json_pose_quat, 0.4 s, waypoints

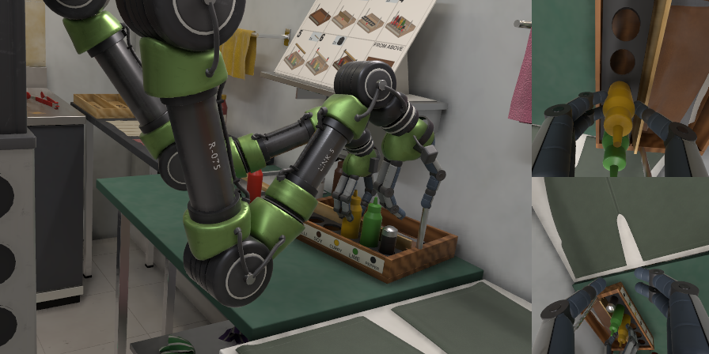R 532 -225 226, 24 -5 -97, -94 24 -24, 39, tips 0 -28 145, 12 27 146, -12 27 146. L 647 37 104, -1 -1 -100, 99 17 -1, 32, tips 0 24 145, 12 -25 146, -12 -24 146. Base. Camera -210 -881 532, 53 80 -28, 84 -53 10
{"right": {"position": [0.532, -0.225, 0.226], "rotation": [0.078, -0.610, 0.782, -0.096], "gripper": 0.039, "thumb": [0.000, -0.028, 0.145], "index": [0.012, 0.027, 0.146], "middle": [-0.012, 0.027, 0.146]}, "left": {"position": [0.647, 0.037, 0.104], "rotation": [0.001, 0.644, 0.765, -0.006], "gripper": 0.032, "thumb": [0.000, 0.024, 0.145], "index": [0.012, -0.025, 0.146], "middle": [-0.012, -0.024, 0.146]}, "base": [0.000, 0.000, 0.000]}

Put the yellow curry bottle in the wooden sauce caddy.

{"right": {"position": [0.532, -0.226, 0.226]}, "left": {"position": [0.647, 0.037, 0.102], "gripper": 0.039, "thumb": [0.000, 0.028, 0.145], "index": [0.012, -0.030, 0.147], "middle": [-0.012, -0.028, 0.146]}}
